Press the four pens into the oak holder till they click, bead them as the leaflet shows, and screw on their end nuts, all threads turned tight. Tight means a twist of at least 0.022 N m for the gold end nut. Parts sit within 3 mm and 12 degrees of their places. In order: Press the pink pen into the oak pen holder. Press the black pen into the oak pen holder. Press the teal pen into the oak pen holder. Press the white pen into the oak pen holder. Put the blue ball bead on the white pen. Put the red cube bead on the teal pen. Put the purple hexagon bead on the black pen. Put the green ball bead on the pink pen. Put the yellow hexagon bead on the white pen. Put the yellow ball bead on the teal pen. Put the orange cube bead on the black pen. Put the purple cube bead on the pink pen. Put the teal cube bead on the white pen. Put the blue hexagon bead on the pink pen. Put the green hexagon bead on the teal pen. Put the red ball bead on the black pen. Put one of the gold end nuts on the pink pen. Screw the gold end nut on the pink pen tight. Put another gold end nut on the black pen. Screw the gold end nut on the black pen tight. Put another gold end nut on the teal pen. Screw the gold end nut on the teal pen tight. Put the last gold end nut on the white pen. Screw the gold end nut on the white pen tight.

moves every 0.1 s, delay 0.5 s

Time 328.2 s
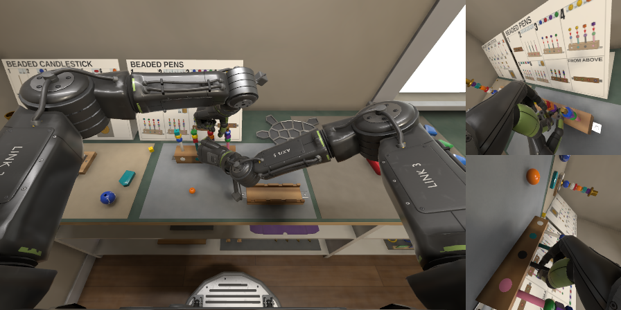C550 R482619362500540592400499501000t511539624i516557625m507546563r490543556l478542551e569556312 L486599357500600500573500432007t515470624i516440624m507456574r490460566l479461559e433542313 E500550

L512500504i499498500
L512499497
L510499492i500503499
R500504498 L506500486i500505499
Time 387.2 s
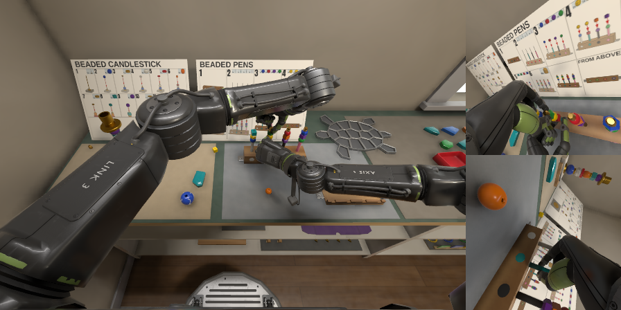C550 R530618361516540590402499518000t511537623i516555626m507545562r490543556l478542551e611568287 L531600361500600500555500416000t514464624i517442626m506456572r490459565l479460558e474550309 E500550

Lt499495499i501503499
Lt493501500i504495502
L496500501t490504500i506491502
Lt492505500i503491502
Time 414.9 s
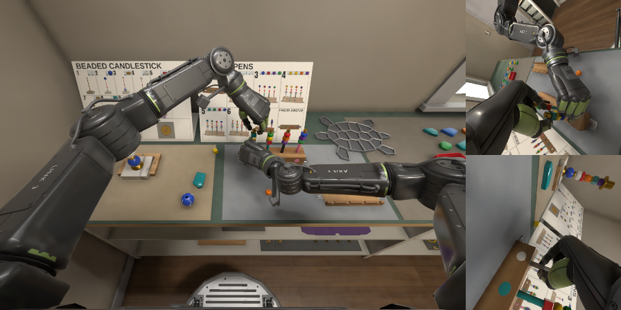C550 R517620362517540590402499518000t511539623i516556625m506545563r490543556l478542551e601573293 L517600360514597522416500554009t515470624i515436625m507457572r490460564l479461558e440559313 E500550

L500498500498481498500
L499499500499481498500
L500499499499482498500
L500499499498482498500e493493499
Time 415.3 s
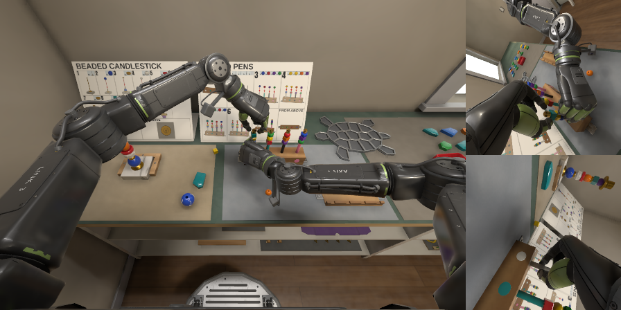C550 R517620362517540590402499518000t511539623i516556625m506545563r490543556l478542551e601573293 L517600360511597522405504531009t515470624i515436626m506457574r490460566l479461560e433559313 E500550

L500499499498482498500
L499499500498481498500
L499499499498481498500
L500498499499481498500
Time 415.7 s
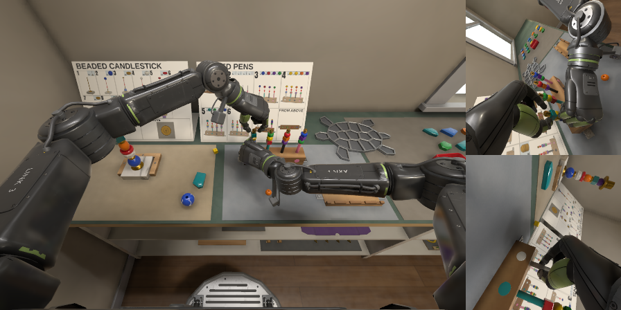C550 R517620362517540590402499518000t511539623i516556625m506545563r490543556l478542551e601573293 L517600361507597522400506503009t515470624i515436626m506457574r490460566l479461560e428559312 E500550

L500499500499481498500
L500499500498482498500
L500500499498482498500
L500500499498481498500e507498502
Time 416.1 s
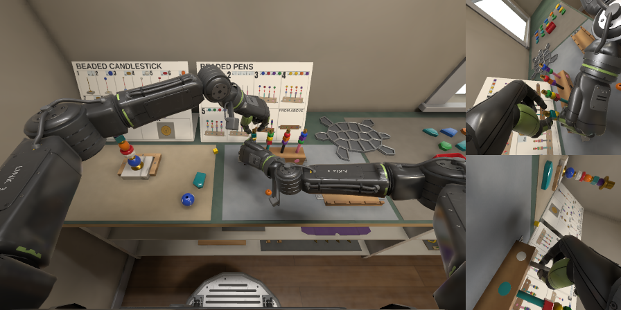C550 R517620362517540590402499518000t511539623i516556625m506545563r490543556l478542551e601573294 L517601361503598521404509475009t515470624i515436626m506457574r490460566l479461560e425556311 E500550

L500499499498481498500
L499498500498482498500
L499498500498482498500
L500499499498481498500
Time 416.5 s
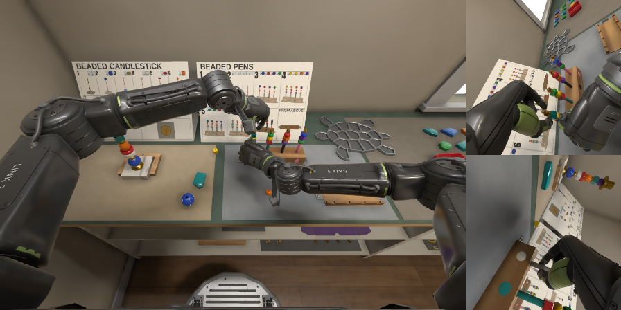C550 R517620362517540590402499518000t511539623i516556625m506545563r490543556l478542551e601573294 L517600361501598519415510449009t515470624i515436626m506457574r490460566l479461560e425555312 E500550

L500499499499481498500
L500499499499482498500
L499499500498482498500
L499500500498482498500e514498502
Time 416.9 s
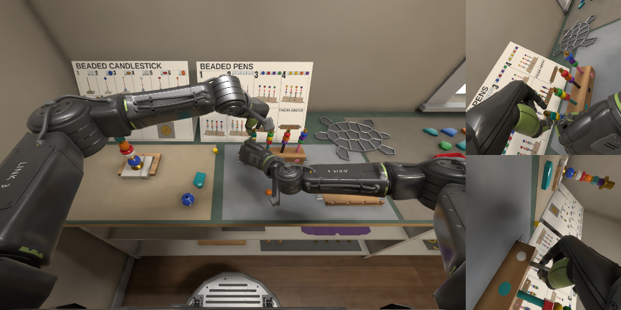C550 R517620362517540590402499518000t511539623i516556625m506545563r490543556l478542551e601573294 L517600361498599515433510427009t515470624i515436626m506457574r490460566l479461560e428554312 E500550

L499500499498482499500
L499499499498482499500
L499498500498482498500
L499499500499481498500
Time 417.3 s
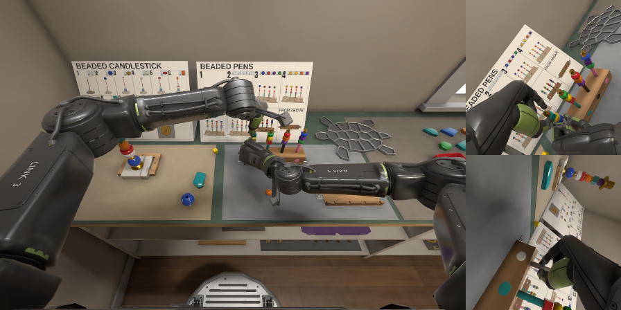C550 R517620362517540590402499518000t511539623i516556625m506545563r490543556l478542551e601573294 L517600361497599512456510411009t515470624i515436626m506457574r490460566l479461560e433555313 E500550

L499499499499482498500
L499499499498482498500
L499499500498482498500
L499499500498482499500e517498499
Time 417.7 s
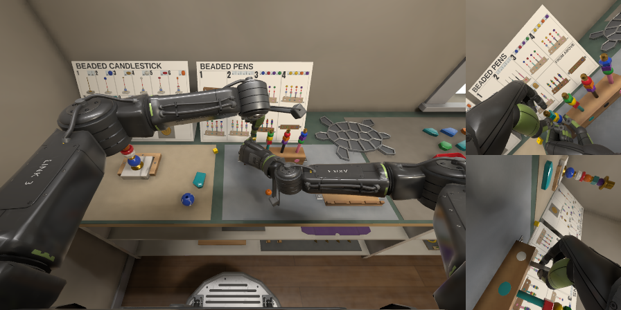C550 R517620362517540590402499518000t511539623i516556625m506545563r490543556l478542551e601573294 L517601361497600508483507402009t515470624i515436626m506457574r490460566l479461560e439555314 E500550

L499499499498482499500e517493499
L499498499499484499500e515490499
L499498499499486499500
L499499499499492499500
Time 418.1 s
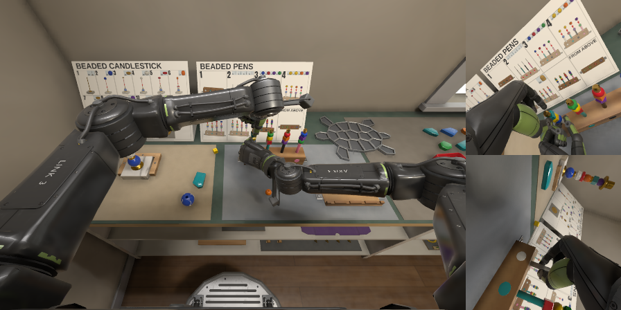C550 R517620362517540590402499518000t511539623i516556625m506545563r490543556l478542551e601573294 L517601361498600505512505401009t515470624i515436626m506457574r490460566l479461560e446556314 E500550

hold
hold
hold
hold
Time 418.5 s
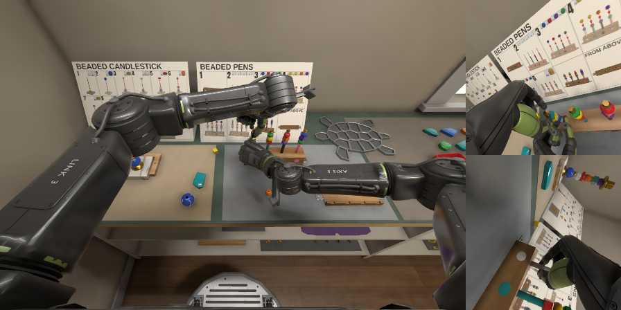C550 R517621362517540590402499518000t511539623i516556625m506545563r490543556l478542551e601574293 L517601361499600501538502407009t515470624i515436626m506457574r490460566l479461560e453554314 E500550

hold
L500498496
L502498493
L506498494
L509499496e510495499
Rt504527488 L509499494e508493499
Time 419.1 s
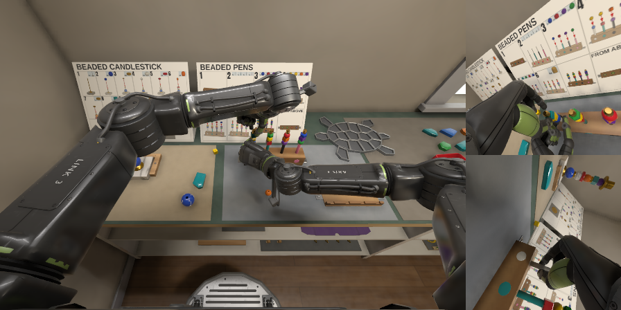C550 R517621362517540590402499518000t511539623i516556625m506545563r490543556l478542551e601574294 L517601361500600500544500410009t515470624i515436626m506457574r490460566l479461560e455554313 E500550

L507499489i500503499e504496499
L501499485i500504499e498495500
L494500484e492496501
L486499491i499502500e486497502
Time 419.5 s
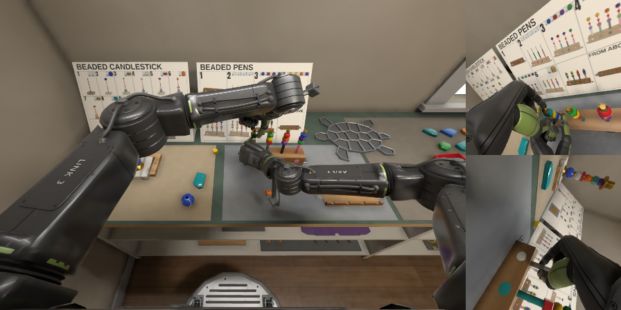C550 R517621362517540590402499518000t511539623i516555625m506545563r490543556l478542551e601574293 L519601359500600500544500410010t515470624i515433626m506457574r490460566l479461560e456554313 E500550

L483499499i499500500
R499505496 L488499508i500499500
L496499513i500499500
L502499512
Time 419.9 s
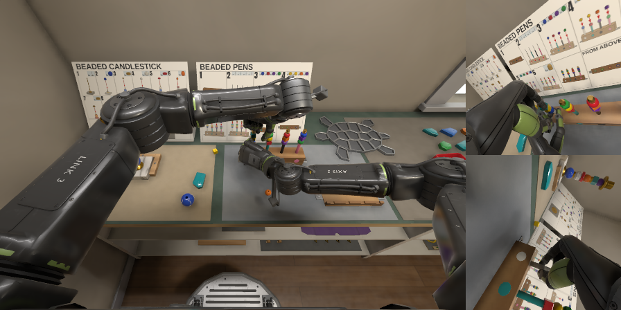C550 R517621362516540590402499518000t511539623i516556625m506545563r490543556l478542551e601574294 L521601355500600500544500410009t515470624i516437625m506457574r490460566l479461560e458551313 E500550

L506499508
L509499504
L510499499
L508499494
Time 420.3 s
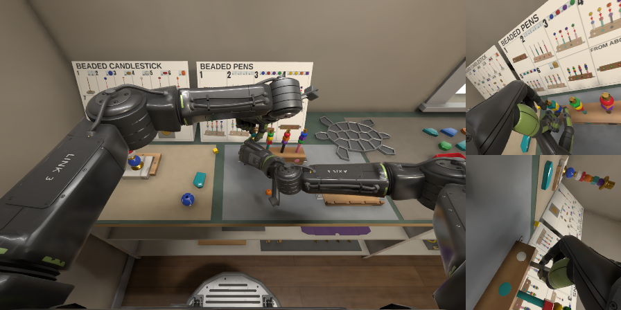C550 R517620362517540590402499518000t511539623i516555625m506545563r490543556l478542551e601573294 L517600356500600500544500410008t515470624i515437625m506457574r490460566l479461560e453550314 E500550

L506499490i500503499
L500500488i500504499
L494500487i500505499
L488500492
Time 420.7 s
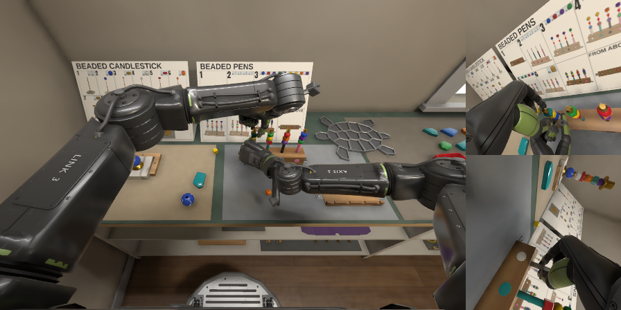C550 R517620362517540590402499518000t511539623i516555625m506545563r490543556l478542551e601573294 L519601359500600500544500410010t515470624i515434626m506457574r490460566l479461560e456550313 E500550

L485499499
L488499505i498497501
L493500509i498495501
L499500510i498493502
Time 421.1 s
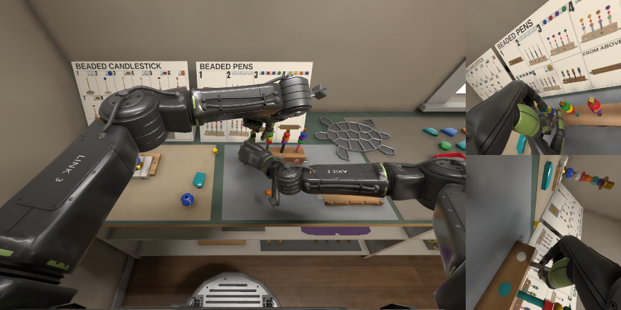C550 R517620362516540590402499518000t511540623i516556625m506545563r490543556l478542551e601573293 L521601356500600501543500410008t515470624i516437625m506457574r490460566l479461560e457550313 E500550

L504500509i498492502
L509499505i498494501
L511499500
L510499495i499501500e510496499
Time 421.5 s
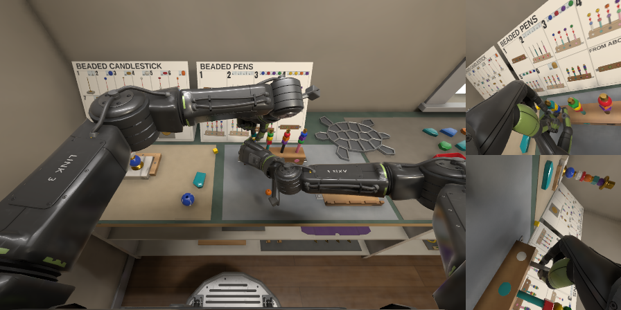C550 R517620362517540590402499519000t511539623i516556625m506545563r490543556l478542551e601573294 L517601356500600500544500410006t515470624i516442624m506457574r490460566l479461560e454551314 E500550

L507499490i500503499
L501499485i500504499
L494499484i500505499
L485499490i500504499
